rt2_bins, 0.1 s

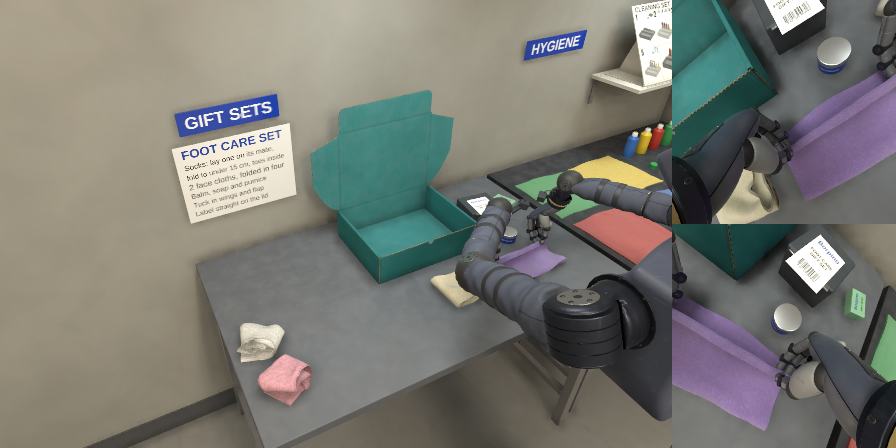R 611 -298 843, -40 7 -91, 91 11 -39, 2, tips 15 41 123, 22 59 124, 4 58 124, -12 55 121, -28 58 109. L 592 -94 844, -39 -13 -91, -92 -1 39, 0, tips 17 -43 122, 21 -57 125, 4 -56 124, -13 -52 122, -28 -54 109. Base. Camera -255 775 1809, 75 -31 -58, -41 -91 -3

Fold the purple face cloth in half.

0 129 129 125 127 129 128 255 128 128 128 128 128 128 128 128 128 128 128 128 128 128 128 129 128 126 128 129 128 255 128 128 128 128 128 128 128 128 128 128 128 128 128 128 128 128 128 128
